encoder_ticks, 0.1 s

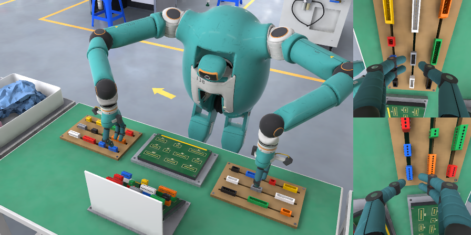R joints 83 58 -74 84 90 -82 -135, 524 -238 63, -5 0 -100, -100 1 5, 26, tips 0 -22 145, 12 21 147, -12 21 147. L joints 85 74 -84 98 -86 73 41, 473 314 65, -4 -1 -100, 100 -1 -4, 25, tips 0 22 146, 12 -21 146, -12 -21 146. Torso joints 467. Base. Camera 1302 400 880, -73 -35 -58, -44 90 2
2993,2703,1201,3009,3067,1120,508,26,0,-22,145,12,21,147,-12,21,147,3012,2888,1096,3160,1070,2881,2514,25,0,22,146,12,-21,146,-12,-21,146,467,0,0,2048

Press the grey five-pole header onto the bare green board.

2993,2703,1201,3009,3067,1120,508,26,0,-22,145,12,21,146,-12,21,146,3011,2884,1095,3158,1068,2880,2514,25,0,22,145,12,-21,146,-12,-21,146,467,0,0,2048
